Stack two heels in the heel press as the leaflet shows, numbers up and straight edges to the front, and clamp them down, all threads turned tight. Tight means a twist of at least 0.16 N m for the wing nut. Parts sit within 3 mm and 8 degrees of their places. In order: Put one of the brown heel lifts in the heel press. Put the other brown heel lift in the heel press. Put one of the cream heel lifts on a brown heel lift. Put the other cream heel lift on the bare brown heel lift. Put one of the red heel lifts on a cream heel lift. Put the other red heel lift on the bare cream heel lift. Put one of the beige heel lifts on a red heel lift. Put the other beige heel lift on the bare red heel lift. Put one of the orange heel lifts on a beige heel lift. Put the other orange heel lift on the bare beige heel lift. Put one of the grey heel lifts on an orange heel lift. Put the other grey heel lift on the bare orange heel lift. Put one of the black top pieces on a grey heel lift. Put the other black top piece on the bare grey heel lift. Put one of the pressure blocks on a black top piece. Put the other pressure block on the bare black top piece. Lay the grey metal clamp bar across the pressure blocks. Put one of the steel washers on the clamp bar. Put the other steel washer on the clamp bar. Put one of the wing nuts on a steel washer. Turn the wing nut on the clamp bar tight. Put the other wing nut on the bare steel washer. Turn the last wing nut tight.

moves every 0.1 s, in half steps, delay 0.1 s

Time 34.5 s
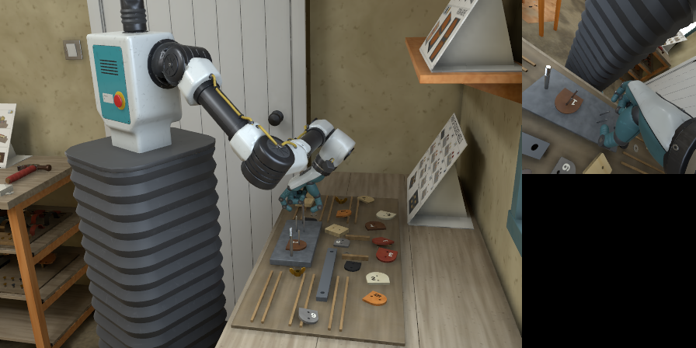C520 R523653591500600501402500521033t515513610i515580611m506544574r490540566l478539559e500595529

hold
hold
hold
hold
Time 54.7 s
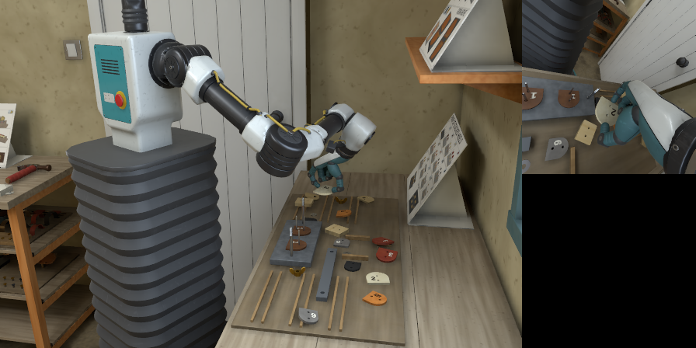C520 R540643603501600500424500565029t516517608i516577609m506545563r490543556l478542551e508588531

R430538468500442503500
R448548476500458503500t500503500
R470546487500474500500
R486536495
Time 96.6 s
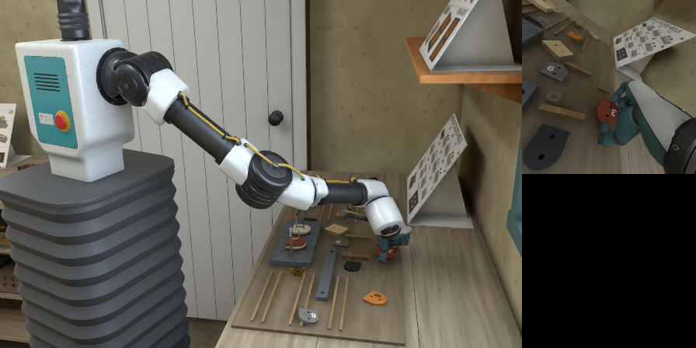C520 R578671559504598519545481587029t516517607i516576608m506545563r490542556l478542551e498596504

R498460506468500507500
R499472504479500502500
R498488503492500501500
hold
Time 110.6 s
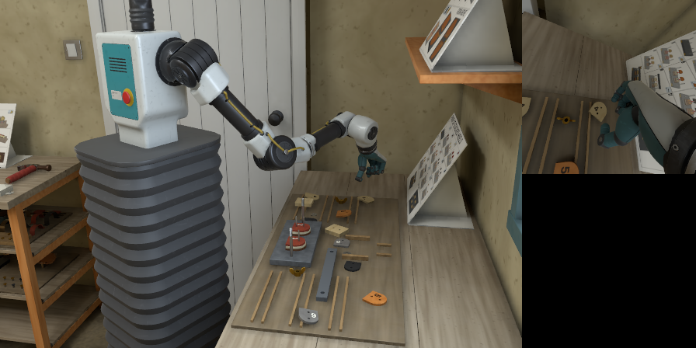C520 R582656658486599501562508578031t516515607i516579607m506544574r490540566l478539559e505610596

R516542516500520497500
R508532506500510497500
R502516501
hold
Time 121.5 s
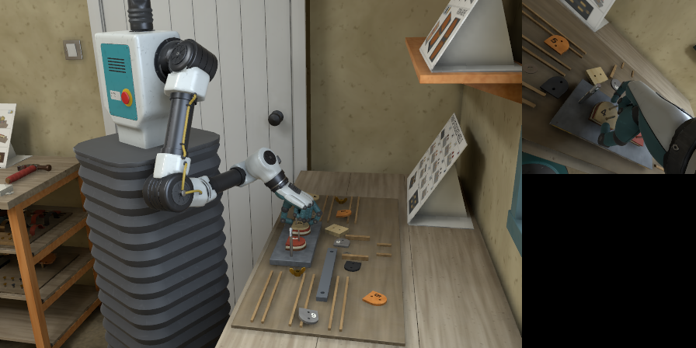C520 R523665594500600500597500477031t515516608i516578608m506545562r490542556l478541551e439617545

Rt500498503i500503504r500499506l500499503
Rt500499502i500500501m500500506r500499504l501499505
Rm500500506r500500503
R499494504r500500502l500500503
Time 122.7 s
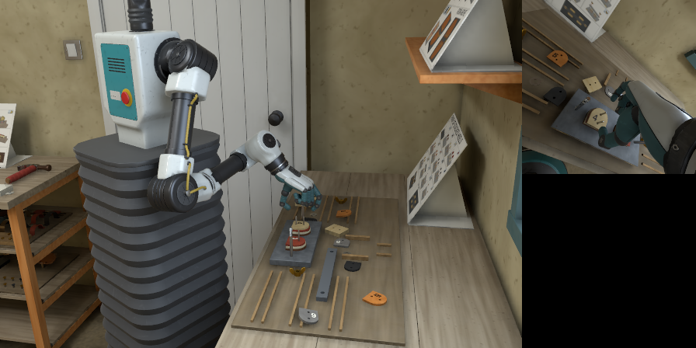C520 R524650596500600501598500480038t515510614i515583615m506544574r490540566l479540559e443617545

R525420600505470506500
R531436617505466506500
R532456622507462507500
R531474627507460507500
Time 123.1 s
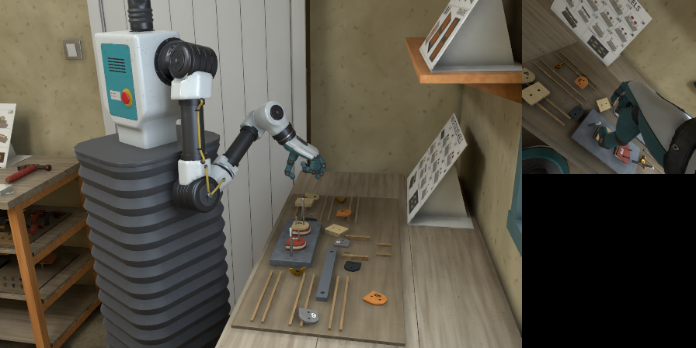C520 R529634615496600504600504500038t515510614i515583615m506544574r490540566l479540559e454626570

R531494627507460507500
R528510627506460509500
R526530623504460508500
R523552617504464508500
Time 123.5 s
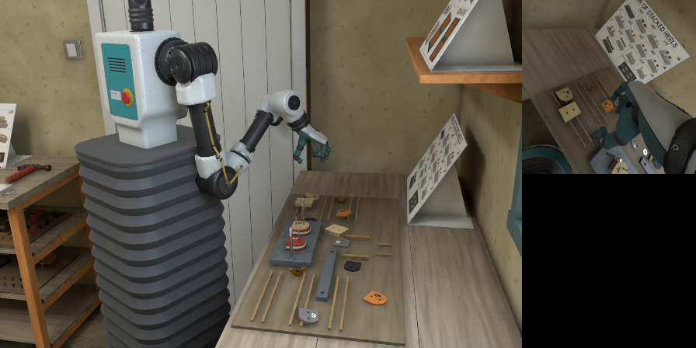C520 R536632646487599506594511533038t515510614i515583615m506544574r490540566l479540559e466625599

R520574604505468506500
R515586584504474505500
R510592563504480505500
R506588541503488502500
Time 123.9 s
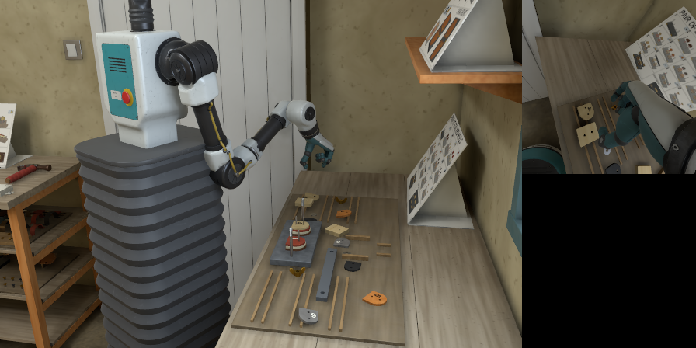C520 R540646664481598504584514552038t515510614i515583615m506544574r490540566l479540559e469623606

R502574518502494501500
R498554506
R497534500501500498500
R497514500
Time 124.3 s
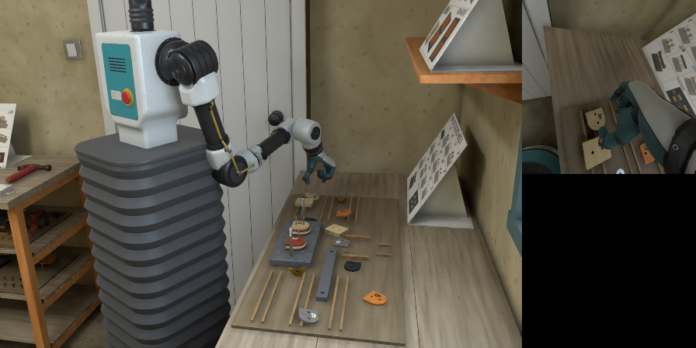C520 R541661671478598504580516558038t515510614i515583615m506544574r490540566l479540559e470623606

hold
hold
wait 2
R497498498
R496498495
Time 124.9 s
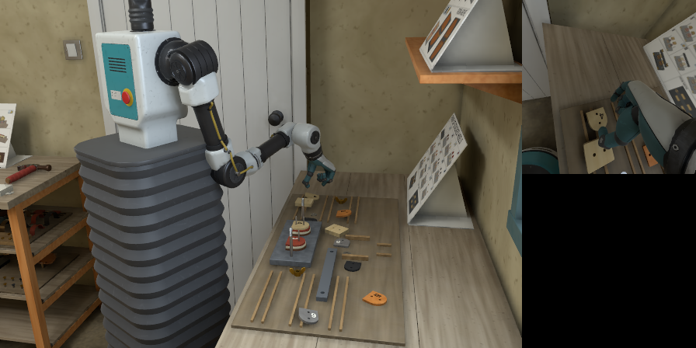C520 R541663671479598504580515558038t515510614i515583615m506544574r490540566l479540559e469623606

hold
hold
R497496500
hold
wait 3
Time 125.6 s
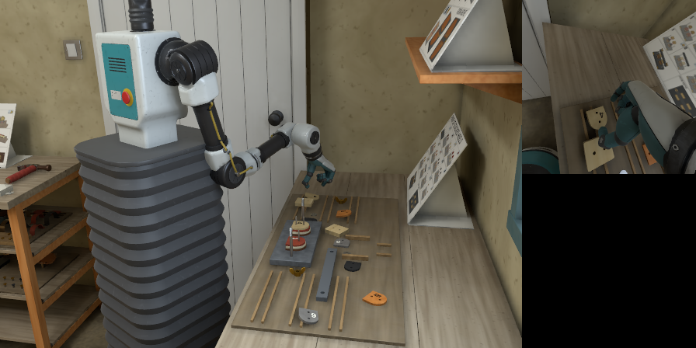C520 R541663670479598504580515558038t515510614i515583615m506544574r490540566l479540559e469624605

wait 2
R494516501499498502500
R490536503
R489540502499498502500
R490532500
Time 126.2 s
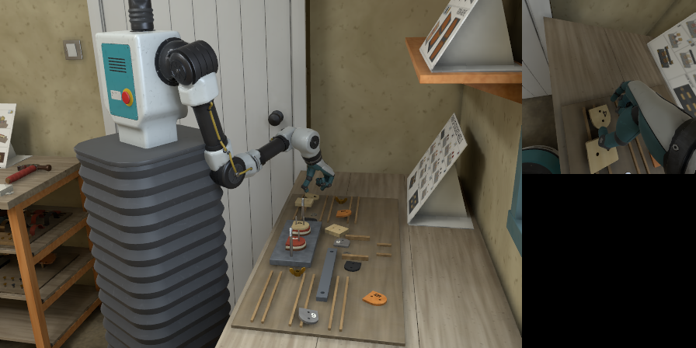C520 R540669670478597504579516559038t515510614i515583615m506544574r490540566l479540559e469624605

R494518501
R496508502
hold
hold
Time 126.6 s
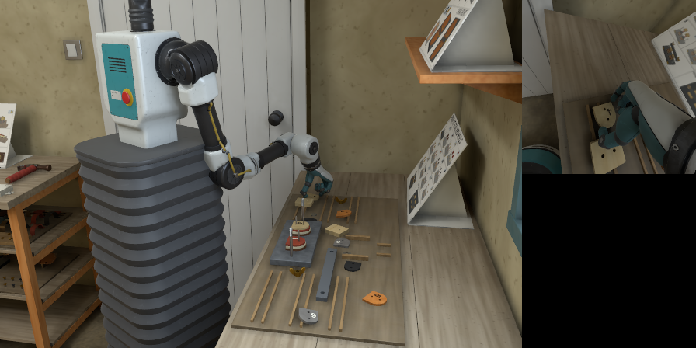C520 R539673670478597503579516559038t515510614i515583615m506544574r490540566l479540559e468624605

hold
R497500500t501505493i501495493
R496504499
R496504499t501504494i501496494
Rt499499501i499499500
Rt500503500i500495498m500500499r500500499l500500499
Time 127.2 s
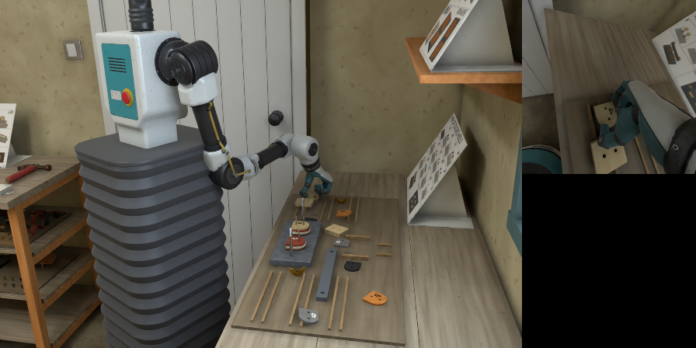C520 R538673670478597503579516559032t516515608i516580608m506544574r490540566l479540559e467624605

Rt500505499i500494498m500500497r500500497l500500497
Ri501495498
Rt500504498i500497499m500500497r500500497l501500497
Rt501502499i500497501m500500503r500500503l500499503
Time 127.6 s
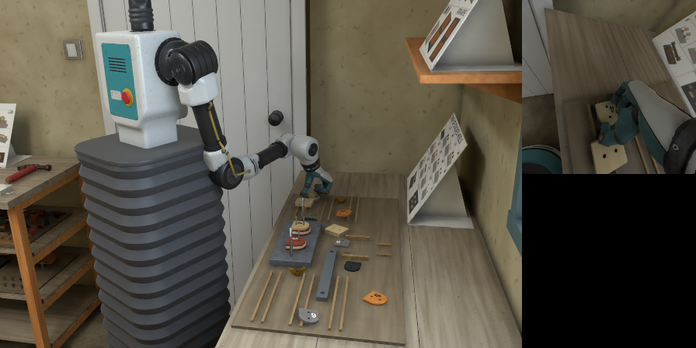C520 R538674670478597503579516559025t516519607i517573606m506544572r490540563l479540557e467624605

Rt501503499i500496501
Ri500496501
Rt500502500i500496501
Rt500503500i500496500
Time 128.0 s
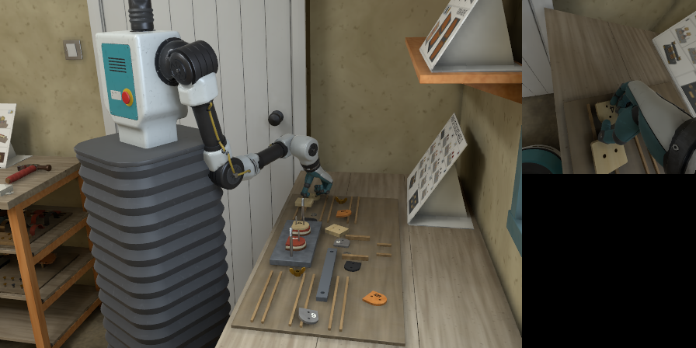C520 R538674670478597503579516559019t517522606i517569607m506544574r490540566l479539560e467624605

Rt501504500i501495500
Rt501504500i501495500
Rt500502500i500498500
Rt498488503i497517503
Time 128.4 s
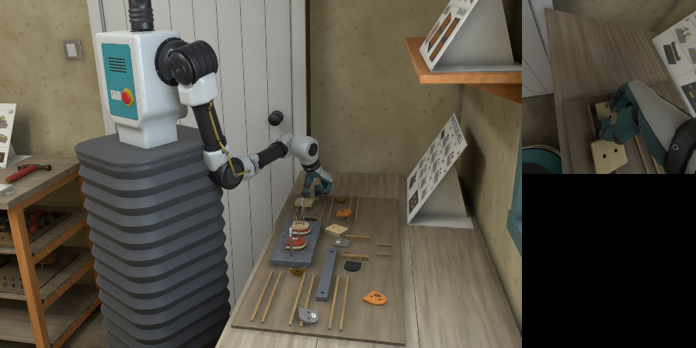C520 R538674670478597503579516559013t517526606i518564608m506544574r490540566l479539560e467624605

Rt497487506i497518506
Rt498487506i498517506
Rt499492505i499514506
Rt499496503i499514505
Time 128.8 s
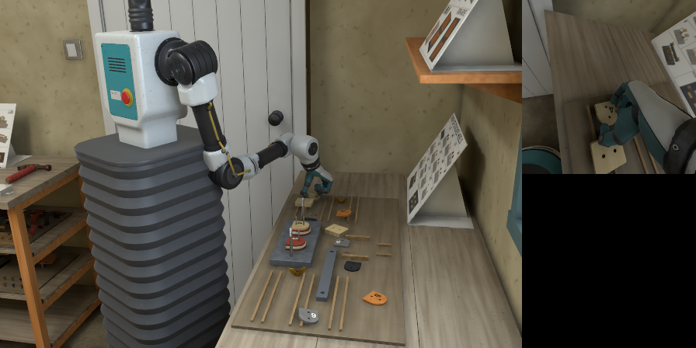C520 R539672670478598504579515559032t515513612i516577612m506544574r490540566l479539560e468624605

Rt499498501i499513504
R498496499i499511503
R503474500t501500500i499504501
R508456499i499498500
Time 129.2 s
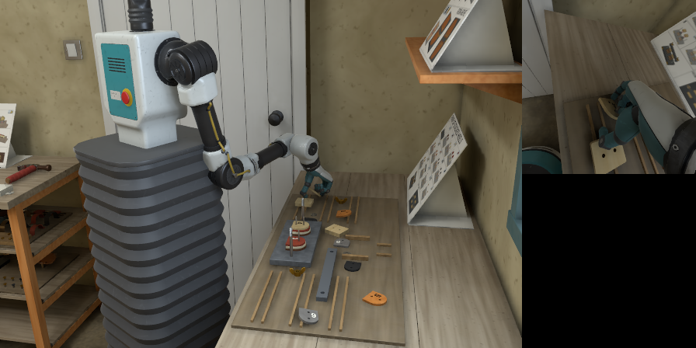C520 R539672670478597504579516559042t514510614i515591617m506544574r490540566l479539560e468624605

R510450500i500493499
R506462499i501493499
Ri501495499
hold
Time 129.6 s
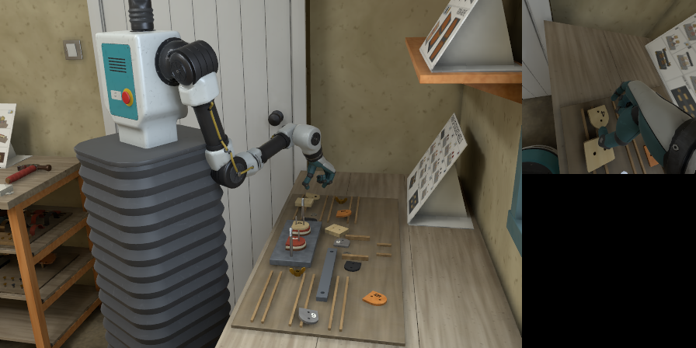C520 R541664670478597504579516559039t515510614i515585616m506544574r490540566l479539560e470623605

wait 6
R499496502
R497506500501498498500
R495526504502496497500
R492538504502496497500
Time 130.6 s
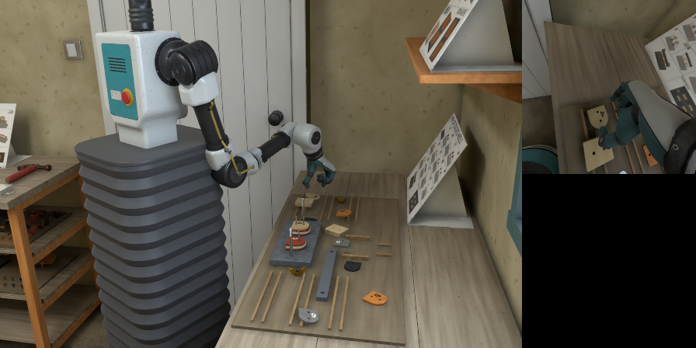C520 R541665670478598504579515560038t515510614i515583615m506544574r490540566l479539560e469624605

R490534503
R492522501
R494512501
hold
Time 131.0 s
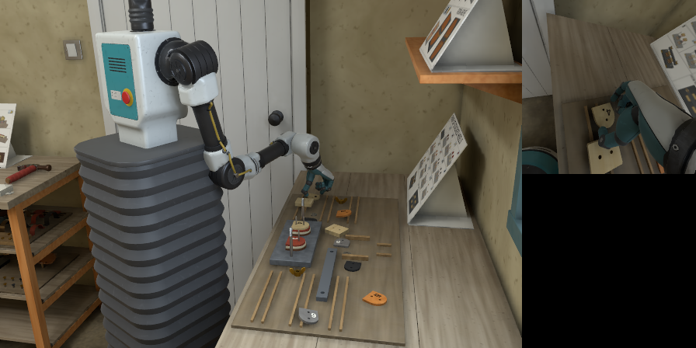C520 R539672671479598504578514561038t515510614i515583615m506544574r490540566l479539560e468624604

hold
hold
R497502500t501505493i501495493
R497506500
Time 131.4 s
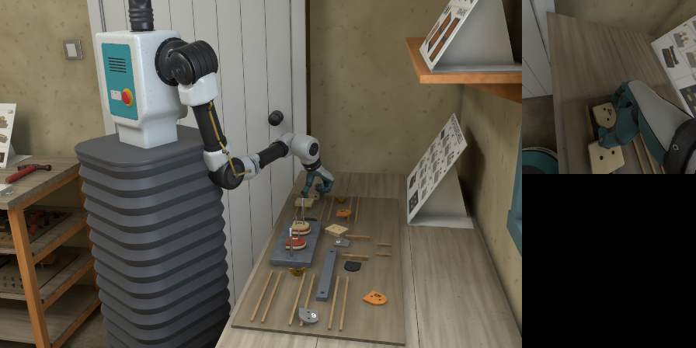C520 R539672671479598504578514561038t515511614i515583615m506544574r490540566l479539560e468624604

Rt501504494i501496494
Rt499499501i499500500
Rt499501503i500496501m500500499r500501499l500501499
R497496500t499504502i500494500m500500497r500500497l501500497
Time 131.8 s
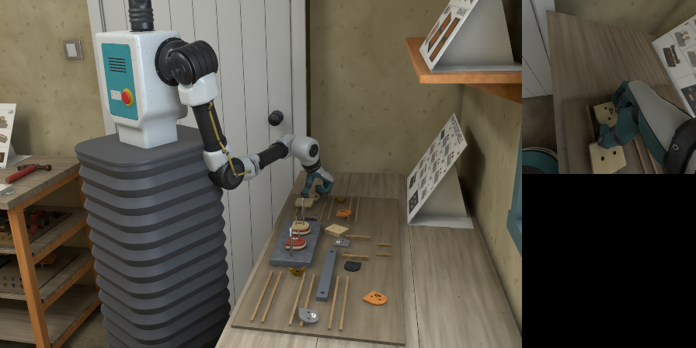C520 R539674671479598504578514561033t515514610i515580610m506544574r490540566l479539560e468624604

Rt500505499i501495498l501500497
Rm500500497r500500497l501500497
Rt501506498i501494498m500500497r500500497l501500497
Rm500500497r500500497
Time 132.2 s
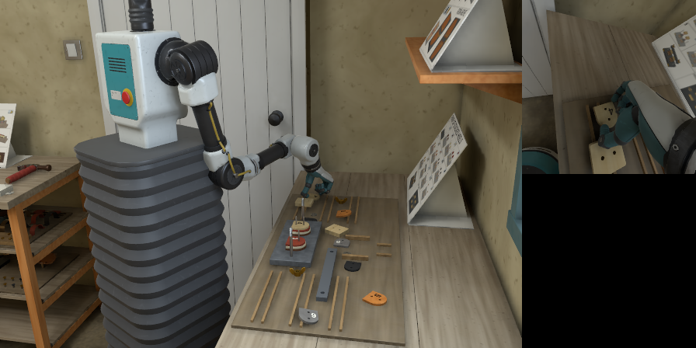C520 R539673671479598504578514561033t515514610i516579609m506544571r490540563l479539556e468624604

Rm500500497r500500497l500500498
R499494502
R499488502m500500497r500501497l500500498
R499484502
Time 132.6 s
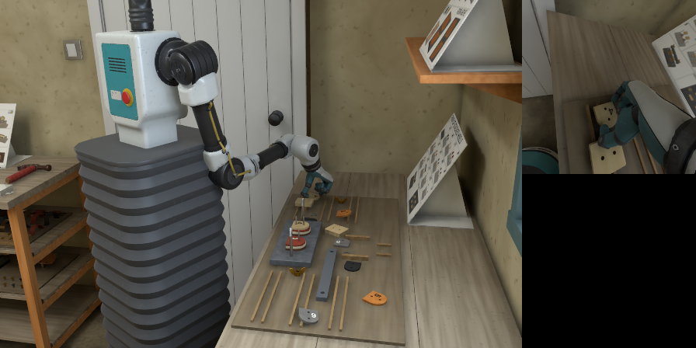C520 R539673671479598504578514561033t516514610i516579609m506544567r490540559l479539554e468624604

R498482499m500500497l500501498
R498474499
R497468500m500501498r499501499
R499462502
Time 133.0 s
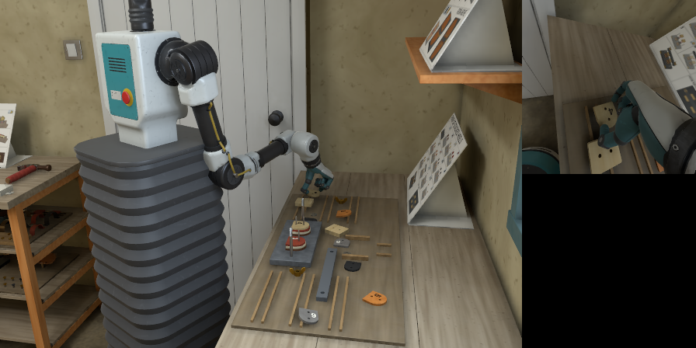C520 R539669671479598504578514561033t516514610i516579609m506544564r490541557l479540552e468624604

R499462502m500501499l500501499
R499474502r500501499
R497490500
hold
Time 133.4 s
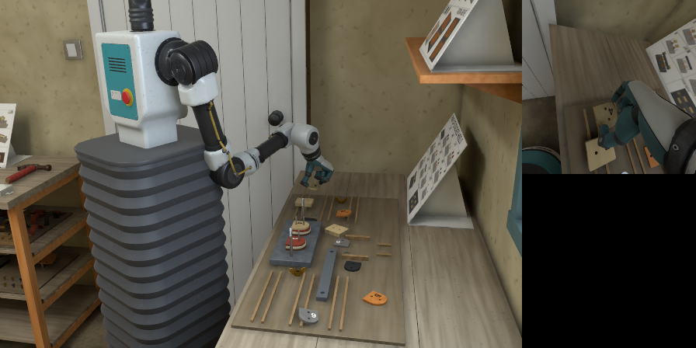C520 R539664671479598504578514561033t516514610i516579609m506545563r490542556l478541551e468624605

hold
B500501497
B501505486
B502511471
R496496502 B503517456
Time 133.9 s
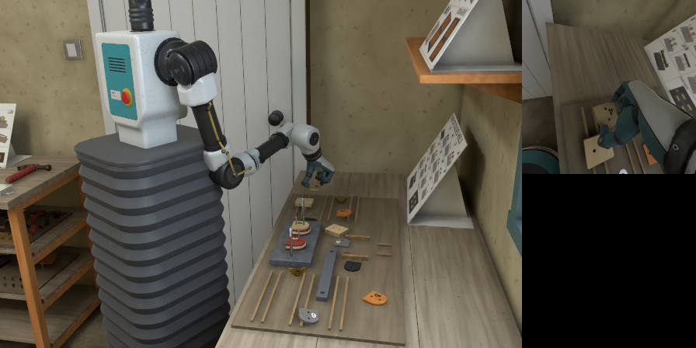C520 R540664668479598505580514559033t516514610i516579609m506545563r490542556l478541551e467624605

B504522444
B505525435
B506527430
B506528427
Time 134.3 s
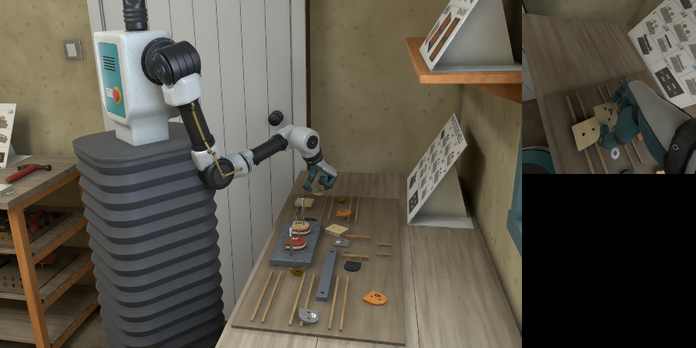C520 R542663656481598508589514544033t516514610i516579609m506545563r490542556l478541551e460624605

B506527429
B505526433
B505523441
B504518452
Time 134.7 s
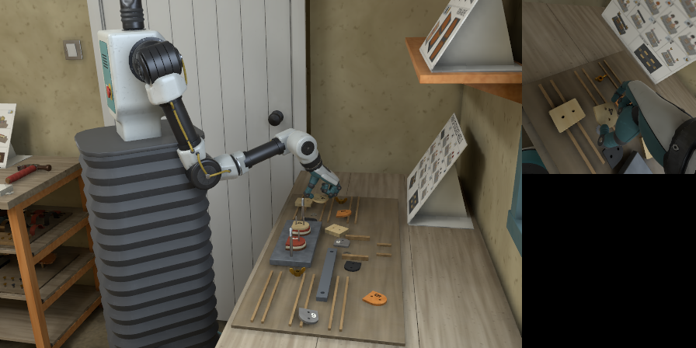C520 R542663639483598512596514525033t516514610i516579609m506545563r490542556l478541551e452624607

B503513465
B501507481
hold
hold
